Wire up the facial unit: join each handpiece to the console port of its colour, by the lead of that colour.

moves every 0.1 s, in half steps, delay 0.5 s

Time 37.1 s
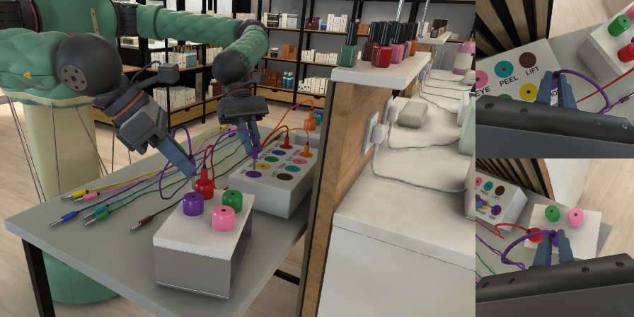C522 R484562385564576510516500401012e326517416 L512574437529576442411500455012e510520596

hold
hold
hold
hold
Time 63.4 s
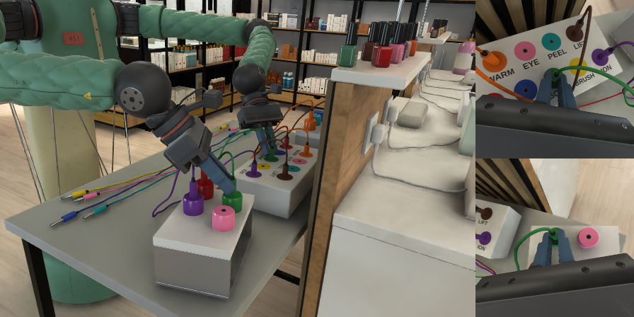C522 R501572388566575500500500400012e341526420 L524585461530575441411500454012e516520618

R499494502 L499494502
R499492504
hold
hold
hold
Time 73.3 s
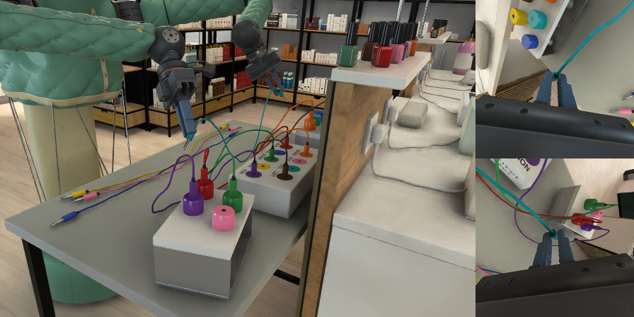C522 R484560434538576448533436431012e344506420 L540558540558581491418558498012e514487669

R603500527554506482500 L541474463458492533500e506530496
R587510524551504485500 L533490469463494530500
R570522518542502488500 L527506475469498526500
R550538514530498491500 L518524483477500518500
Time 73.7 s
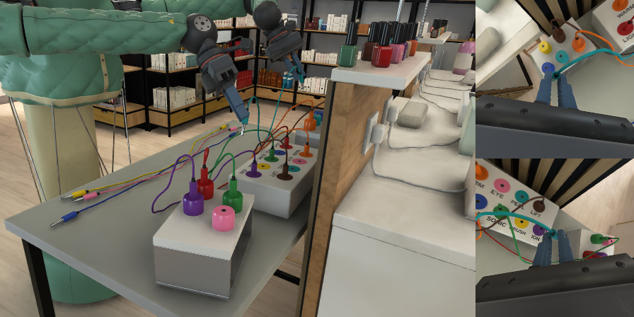C522 R513554442554577466506456410012e360514426 L553546531549581467414538465012e514491676

R527556509519498493500 L507544490486500510500
R506566502e516544516 L497560495e507530483
R496562501 L496562499e507522479
R496550501 L496552501e507522477
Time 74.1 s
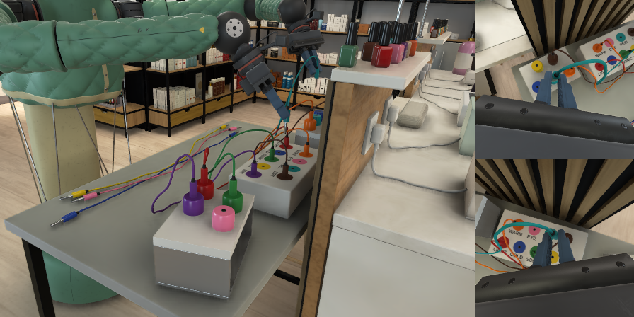C522 R534557447563578495499494400012e373524432 L563544524531577445411504455012e514497678

R496536501 L496534501e507520479
R497516501 L497516501e506518481
L496506501e505514485
R496500501 Le505504478
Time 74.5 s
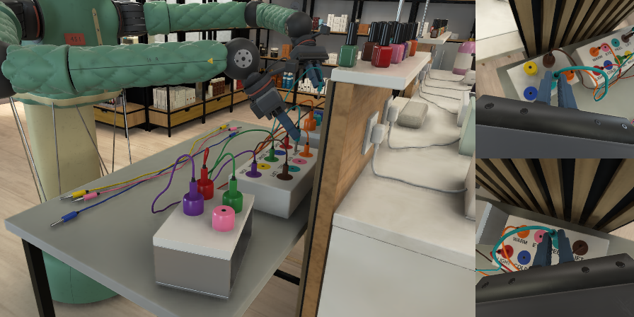C522 R537569448564577500500500400012e374532434 L564555523529576442411499455012e515503678

hold
hold
L498494499
R497496501
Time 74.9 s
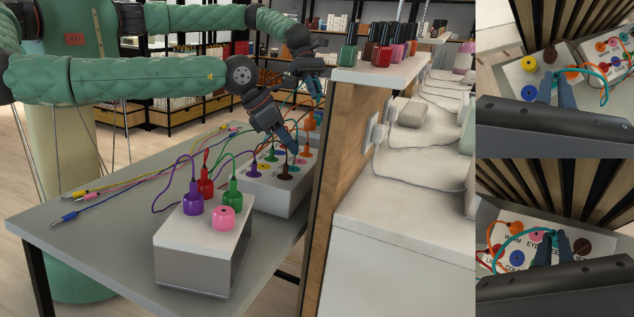C522 R537575448564577500500500400012e374535434 L564561523529576442411499455012e515505678

L496496501
R496496501
hold
L496496499
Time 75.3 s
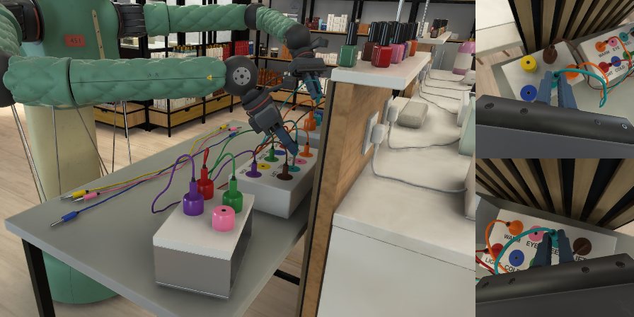C522 R536575448564577500500500400012e374536434 L564561523529576442411500455012e515505678

hold
hold
R497500501 L496502499
R497504501 L496510499501500498500
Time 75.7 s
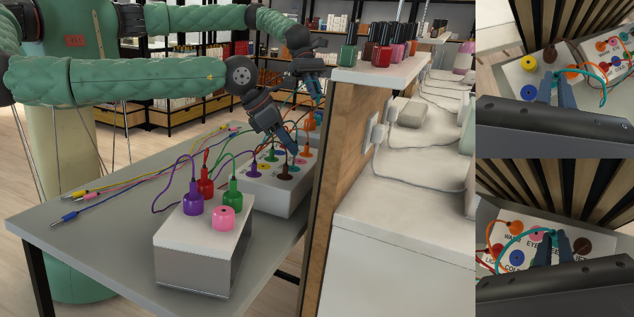C522 R536575448564577500500500400012e374536434 L563561523529576442411499455012e515505678

R497510501 L496516499
R496516499 L496518499
R496522499 L498520499
R498528499 L498526499
R497528501 L496528499
